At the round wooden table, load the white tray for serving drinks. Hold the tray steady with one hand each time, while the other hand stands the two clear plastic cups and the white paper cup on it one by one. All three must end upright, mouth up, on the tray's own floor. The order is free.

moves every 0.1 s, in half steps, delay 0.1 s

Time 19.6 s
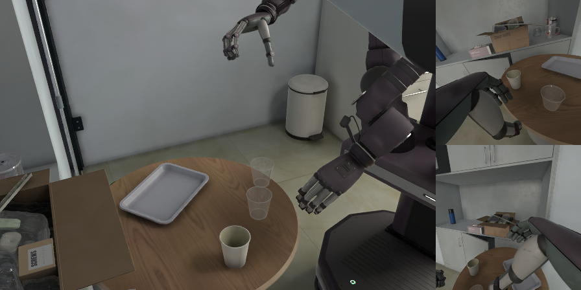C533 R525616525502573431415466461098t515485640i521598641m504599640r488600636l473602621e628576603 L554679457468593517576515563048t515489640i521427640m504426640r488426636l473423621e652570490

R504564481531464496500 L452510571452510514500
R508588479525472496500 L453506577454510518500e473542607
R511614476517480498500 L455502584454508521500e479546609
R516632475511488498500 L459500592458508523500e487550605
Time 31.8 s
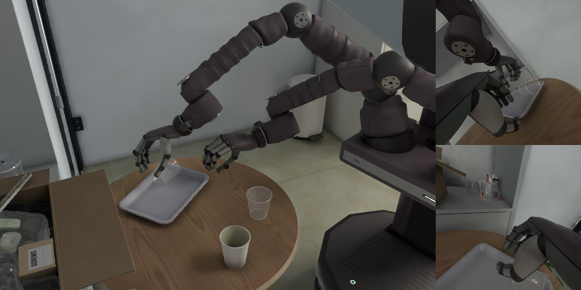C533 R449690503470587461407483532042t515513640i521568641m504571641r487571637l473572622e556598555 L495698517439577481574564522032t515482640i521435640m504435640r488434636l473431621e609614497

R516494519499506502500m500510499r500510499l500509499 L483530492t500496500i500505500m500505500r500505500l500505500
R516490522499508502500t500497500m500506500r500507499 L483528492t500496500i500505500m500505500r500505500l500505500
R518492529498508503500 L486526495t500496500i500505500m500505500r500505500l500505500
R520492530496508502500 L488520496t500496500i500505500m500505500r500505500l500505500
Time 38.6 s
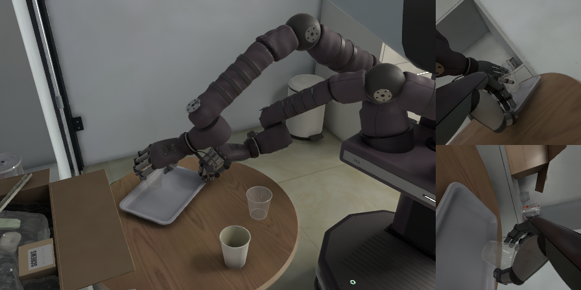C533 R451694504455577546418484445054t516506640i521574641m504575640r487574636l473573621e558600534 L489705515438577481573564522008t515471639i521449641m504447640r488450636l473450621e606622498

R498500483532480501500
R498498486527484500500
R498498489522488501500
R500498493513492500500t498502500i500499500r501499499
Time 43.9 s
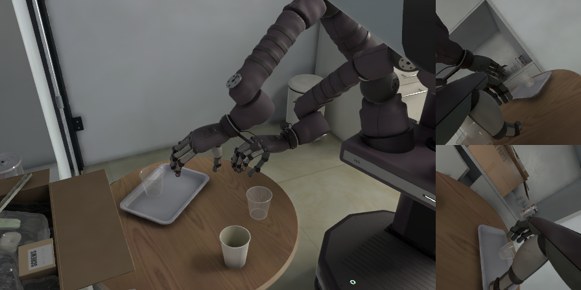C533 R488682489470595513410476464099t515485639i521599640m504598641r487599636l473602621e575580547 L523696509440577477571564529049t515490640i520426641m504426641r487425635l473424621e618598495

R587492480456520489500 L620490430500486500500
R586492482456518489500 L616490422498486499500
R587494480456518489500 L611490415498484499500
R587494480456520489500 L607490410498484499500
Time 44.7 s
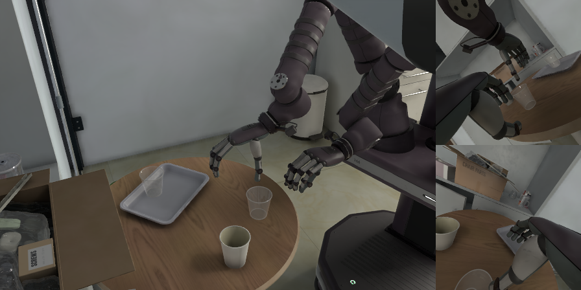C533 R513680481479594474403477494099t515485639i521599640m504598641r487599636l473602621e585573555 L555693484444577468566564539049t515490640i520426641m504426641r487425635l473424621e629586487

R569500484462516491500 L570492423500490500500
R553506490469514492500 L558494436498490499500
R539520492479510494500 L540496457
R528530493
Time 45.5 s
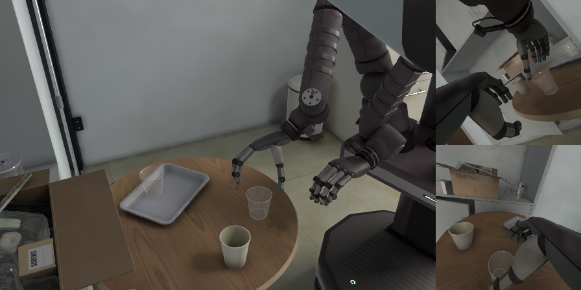C533 R527684477480587455402483509099t515485639i521599640m504598641r487599636l473602621e587573554 L567692470447577464564564542049t515490640i520426641m504426641r487425635l473424621e634581481

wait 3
R500498500
R499500502
hold
R502500501
hold
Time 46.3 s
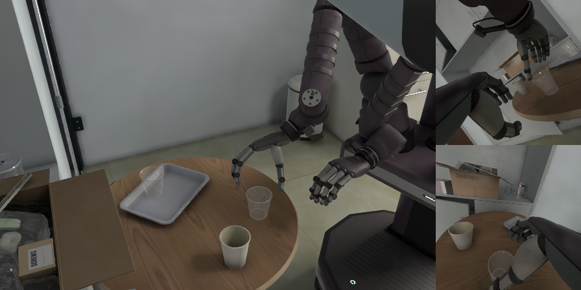C533 R526685477480587455402483509099t515485639i521599640m504598641r487599636l473602621e586573554 L567692470447577464564564542049t515490640i520426641m504426641r487425635l473424621e634581481

hold
R504518498t500506500i500494500m500495500r500495500l500496500
R504538498
R504554498t500505500i500494500m500495500r500495500l500496500 L501498498
R504556498t500505500i500494500m500495500r500495500l500496500
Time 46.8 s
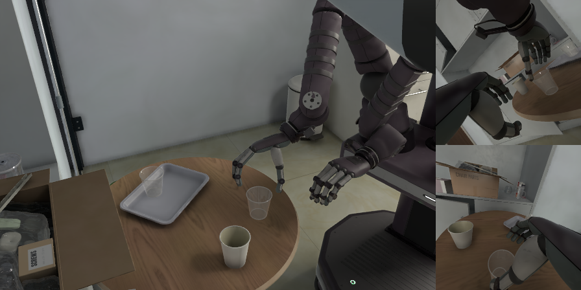C533 R526687477480587455402483509089t515490640i521594640m504594641r487595636l473598621e585574552 L567692470447577464564564542049t515490640i520426641m504426641r487425635l473424621e634581481

R503548500t500505500i500494500m500495500r500495500l500496500
R503540500t500505500i500495500m500495500r500495500l500496500
R503524500t500505500i500495500m500495500r500495500l500496500
Rt500505500i500495500m500495500r500495500l500496500
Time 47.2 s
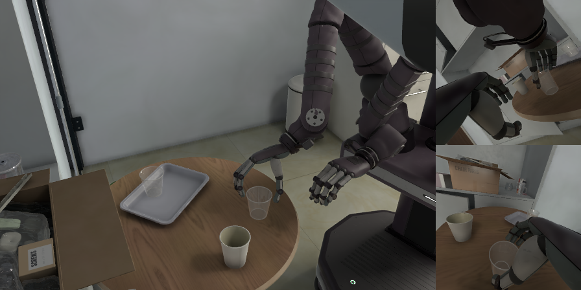C533 R527696477480587455402483509075t515497640i521586640m504588641r487589636l473592621e579578546 L567692470447577464564564542049t515490640i520426641m504426641r487425635l473424621e634581481

R503504500t500504500i500495500m500495500r500495500l500496500
Rt500504500i500495500m500495500r500495500l500496500
Rt500503500i500495500m500495500r500495500l500496500
Rt500503500i500495500m500495500r500495500l500496500
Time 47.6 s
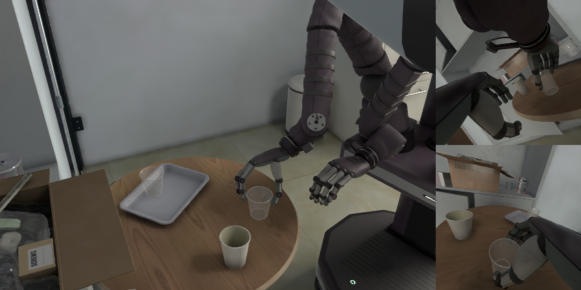C533 R527697477480587455402483509064t515502640i521580640m504581641r487582636l473587621e579578545 L567692470447577464564564542049t515490640i520426641m504426641r487425635l473424621e634581481

Rt500498500i499500500m500495500r500495500l500496500
Ri500501500m500495500r500495500l500496500
Rm500495500r500495500l500496500
R502494501m500498500r500495500l500496500
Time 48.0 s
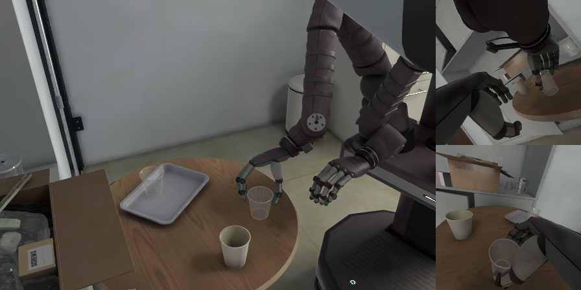C533 R527697477480587455402483509062t515501640i521579640m504576641r487576636l473582621e579578545 L567692470447577464564564542049t515490640i520426641m504426641r487425635l473424621e634581481

R502482501t500505500i500498500r500497500l500493500
R502468501m500500499
R503456500t500505500i500497500m500499499
R503452500i500497500m500496499r500499500l500498500
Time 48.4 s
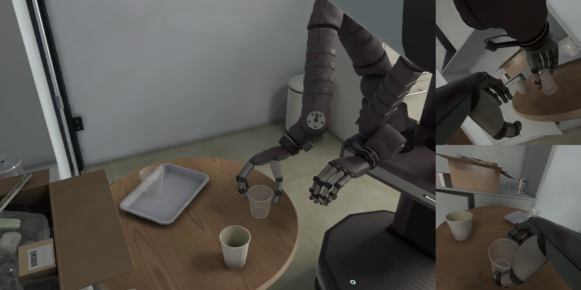C533 R527696477480587455402483509059t515503640i521578641m504576641r487572636l473575621e580577546 L567692470447577464564564542049t515490640i520426641m504426641r487425635l473424621e634581481

R503462500
hold
hold
hold
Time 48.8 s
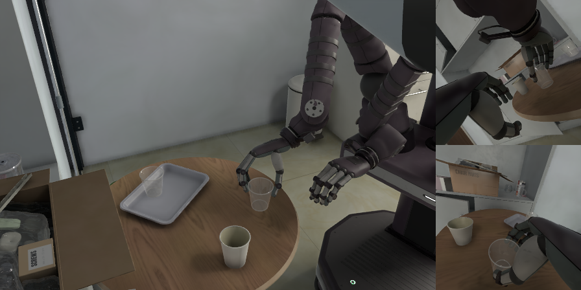C533 R527689477480587455402482509057t516504640i521577641m504575641r487571636l473573621e584574550 L567692470447577464564564542049t515490640i520426641m504426641r487425635l473424621e634581481

hold
R483498512500504500500 L479500514502502501500t500497500i501503500m500503500r500503500l500503500
R461496526500510500500 L454502531502506501500m500501500
R435494544500518500500 L424504551500510500500m500502500l500502500
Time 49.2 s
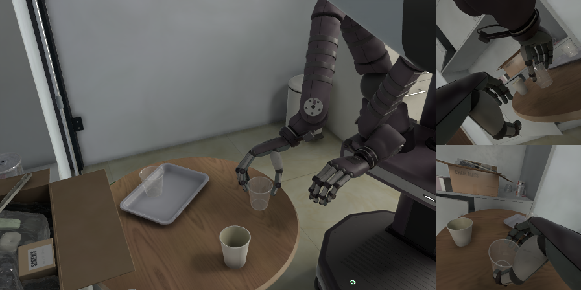C533 R526689478480587455402483510057t516504640i521577641m504574641r487571636l473573621e584574551 L566692471447577465564564542045t515488640i521428641m504428641r487427635l473425621e634581481

R415492557500522500500 L405504564499512502500t500498500i500502500
R404490565500526500500 L395504571499512502500t500501500i500501500m499500500
R396490569500528500500 L389506575500512500500t500499500m500501500
R393490573500530500500 L387506575500514500500
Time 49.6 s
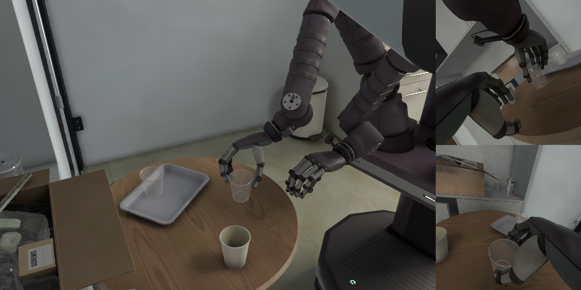C533 R510688488474587458404483524056t516504640i521577641m504574641r487571636l473573621e582575553 L548694482444577468567564538043t515487640i521430641m504429641r487428635l473426621e628587485

R392490571502530501500t498502500 L385506577500514500500t500499500
R389490575502530501500 L385504577502514501500
R391488573500530503500 L385504577502514501500
R391488573499530502500 L387504575502514501500
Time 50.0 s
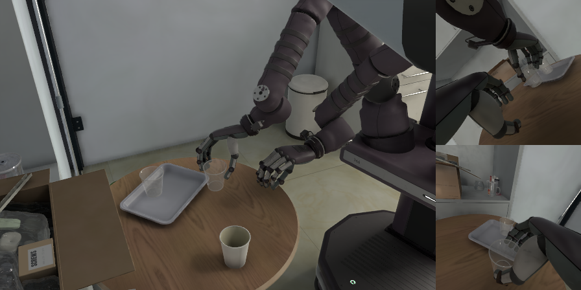C533 R494687499468587463409483537056t514504640i521577641m504574641r487571636l473573621e579577553 L532695493443577472569564534041t515486640i521430641m504430641r487428635l473426621e623592489

R392488571499530502500 L387506575500514503500
R393488570500530500500 L389506575500514503500
R397490568500528500500 L392506571500514503500
R410494560502526501500 L401504566500512500500
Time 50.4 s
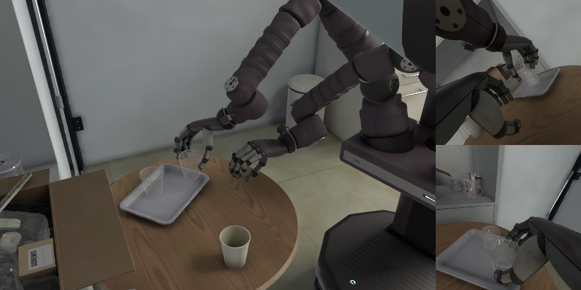C533 R474686512462587469417483554056t514504640i521577641m504574641r487571636l473573621e572582553 L511696507440577477572564528041t515486640i521430641m504430641r487428635l473426621e615603494

R426502549502522501500t501502500 L411502559500512500500
R450516533500516503500 L427502548502510501500
R469528522 L441502538502508501500
R486526512 L464500525
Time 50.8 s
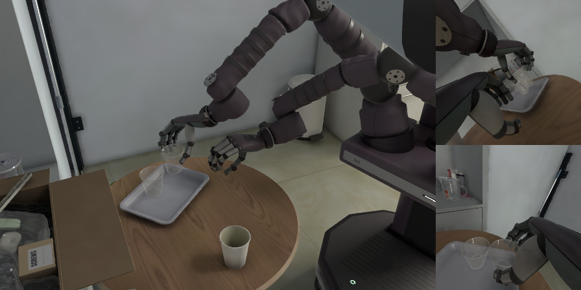C533 R464687518459587473423482561056t515504640i521577641m504574641r487571636l473573621e568585552 L499697515440577480573564524041t515486640i521430641m504430641r487428635l473426621e611609497

hold
R500504503500500500500
R503500500
hold
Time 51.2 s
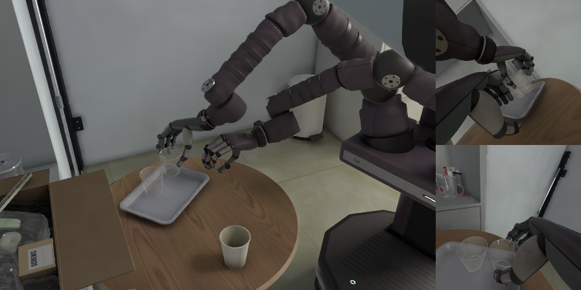C533 R462690519458587473423482562056t515504640i521577641m504574641r487571636l473573621e566587550 L495697517439577481573564523041t515486640i521430641m504430641r487428635l473426621e610613498

L501498498
hold
hold
R502496497 L501498498
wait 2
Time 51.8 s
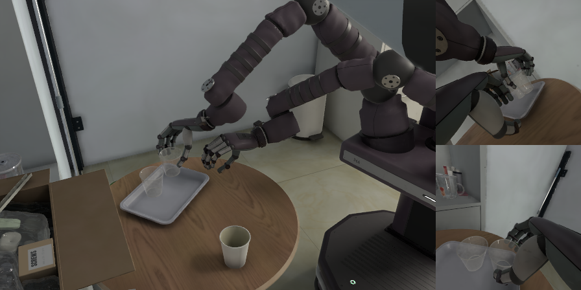C533 R462690519458587473423482562056t515504640i521577641m504574641r487571636l473573621e566587550 L495697517439577481573564523041t515486640i521430641m504430641r487428635l473426621e610613498

R503496500
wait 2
R503500500 L497506498t500495500i500505500m500505500r500504500l500505500
R503504500 L492516497
R503506500 L486526495t500496500i500506500m500505500r500504500l500505500
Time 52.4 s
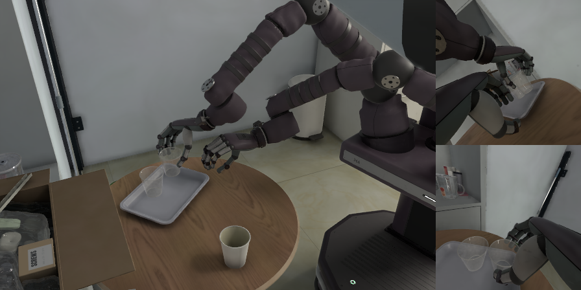C533 R462690519458587473423482562056t515504640i521577641m504574641r487571636l473573621e566587550 L495698517439577481573564523036t515484640i521433641m504433641r487431635l473429621e610613498

R502508501 L485530494t500496500i500506500m500505500r500504500l500505500
R502508501 L485528494t500496500i500506500m500505500r500504500l500505500
R502508501 L486526495t500496500i500506500m500505500r500504500l500505500
R503508500 L488522496t500496500i500506500m500505500r500504500l500505500
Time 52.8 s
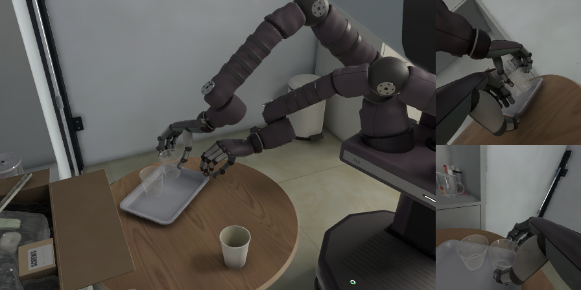C533 R462692519458587473423482562056t515504640i521577641m504574641r487571636l473573621e565588549 L492703516439577481573564523024t515479640i521441641m504439641r487436635l473436621e608618499

R503508500 L490518497t500496500i500506500m500505500r500504500l500505500
R503508500 L494512498t500496500i500506500m500505500r500504500l500505500
R503508500 Lt500495500i500506500m500505500r500504500l500505500
R503508500 Lt500495500i500501500m500505500r500504500l500505500
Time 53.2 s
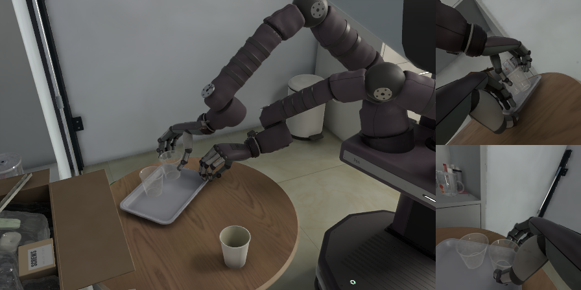C533 R462694519458587473423482562056t515504640i521577641m504574641r487571636l473573621e565589549 L490705515439577481573564523011t515473640i522448641m504446641r487442635l473443621e606622499

R503508500 Lt500495500m499500500r500504500l500506500
R503508500 L503506500t500498499i499504498m500501499r500511500l500507500
R503508500 L503506500t500495498i499507498m500503498
R501508498 Lt500494498i499508498
